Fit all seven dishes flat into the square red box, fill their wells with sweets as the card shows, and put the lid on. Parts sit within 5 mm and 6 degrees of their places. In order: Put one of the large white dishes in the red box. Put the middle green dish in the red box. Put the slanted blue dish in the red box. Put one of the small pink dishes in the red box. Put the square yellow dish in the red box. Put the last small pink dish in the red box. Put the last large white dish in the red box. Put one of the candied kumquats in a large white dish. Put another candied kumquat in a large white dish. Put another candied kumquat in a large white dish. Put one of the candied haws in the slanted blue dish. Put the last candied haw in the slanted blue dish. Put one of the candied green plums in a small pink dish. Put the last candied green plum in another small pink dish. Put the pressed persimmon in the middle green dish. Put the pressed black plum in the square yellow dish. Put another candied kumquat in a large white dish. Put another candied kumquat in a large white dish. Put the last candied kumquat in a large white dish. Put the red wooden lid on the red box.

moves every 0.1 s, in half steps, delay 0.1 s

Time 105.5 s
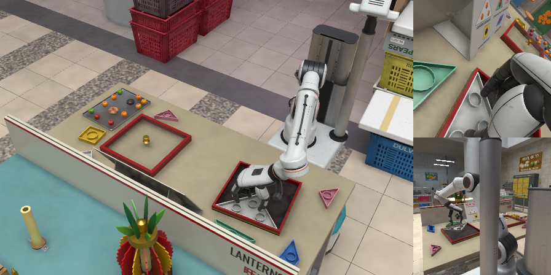C541 R548816525502600504409500542045t521521677i521612678m509562605r486557594l469556584e606727611

R496498502500492500500t500503500i500497500l501499501
R494498498500482500500t500509500i500492500
R490498492498468500500t500512500i500488500l501500500
R486498488498456500500t500512500i500488500
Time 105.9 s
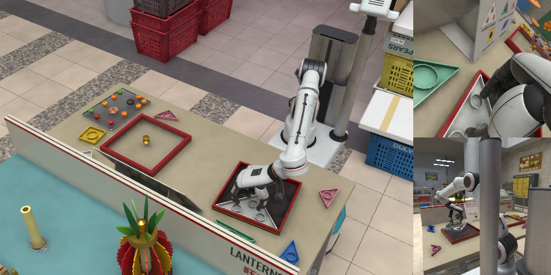C541 R547816525502600504406500533036t521526677i521607678m509562605r486557594l470555585e606727612

R484498486498446500500t500511500i500488500
R482498484496438500500t500511500i500488500
R482498484496436500500t500511500i500487500
R482496484496436500500t500511500i501488500
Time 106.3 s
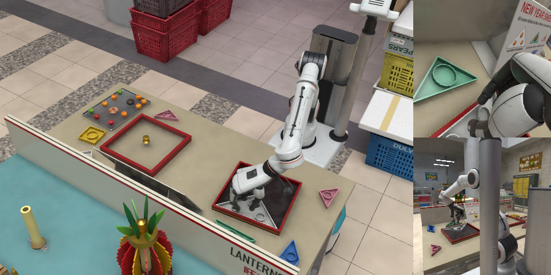C541 R543817521501600505400501491014t521541677i522591678m509562605r486557594l470556585e607723619

R480496484494438500500t500504500i501493500
R480496484494438500500t500505500
R482498486496442498500t500503499i500496499
R484498486496446498500t501507498i501492498m500500497r500501497l500500498
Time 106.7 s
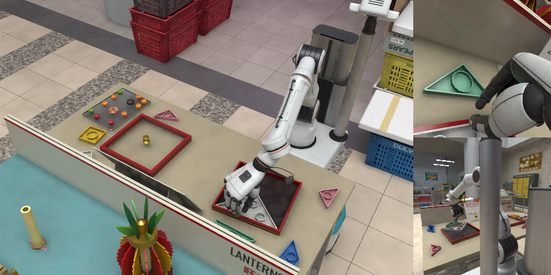C541 R539817517499600504416501446001t521550677i523582678m509562605r486557594l470556585e606720626

R484496488494450500500t500501500i500501500m500500501r500500501l500499500
R484496490494454500500i500503501m500500501r500500501l500500501
R484496490496458498500i499504501
R484498490496460498500
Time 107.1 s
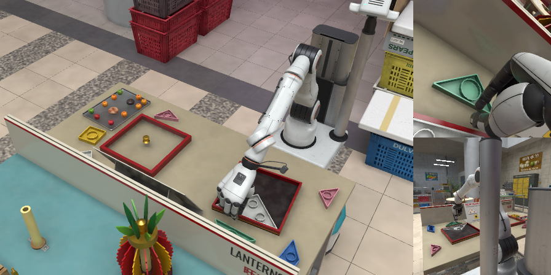C541 R536817513498600503441501419000t521551677i523581678m509562605r486557594l469555585e602720627

R486498490496460498500
R486498490496458498500
R486496488498456498500
R484498488498452496500
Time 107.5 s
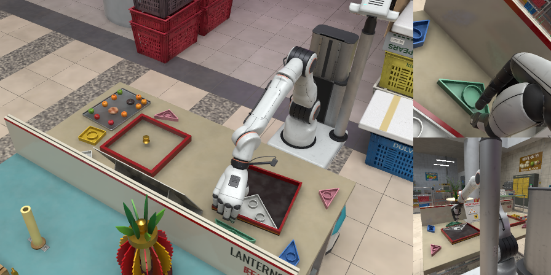C541 R533817511498600502469501405000t521551677i523581678m509562605r486557594l469556585e597722625

R484500486496450496500
R482498484496444496500
R482498482498440496500
R482502484500444496500
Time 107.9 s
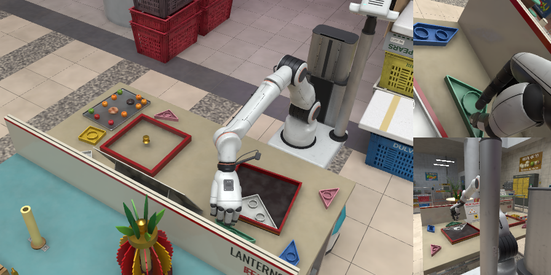C541 R529817507498600501510501400000t521551677i523581678m509562605r486557594l469556585e588729618

R484504486500450496500
R488500492498464496500
R492500496498478496500
R498510498500490498500
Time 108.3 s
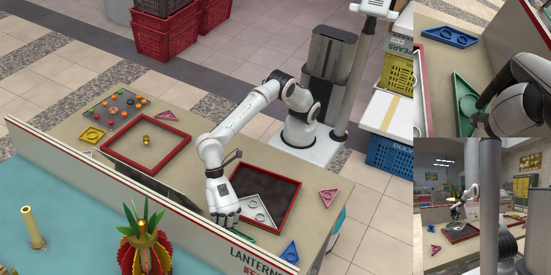C541 R526817504500600500541500409000t521551677i523581678m509562605r486557594l469556585e577740610

R500522500
R502516502
R500504502
hold
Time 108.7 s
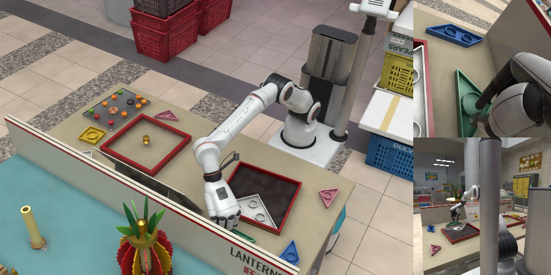C541 R526821504500600500543500410000t521551677i523581678m509562605r486557594l469556585e575742608

hold
R500502502
R502508502
R502510502
R504510502
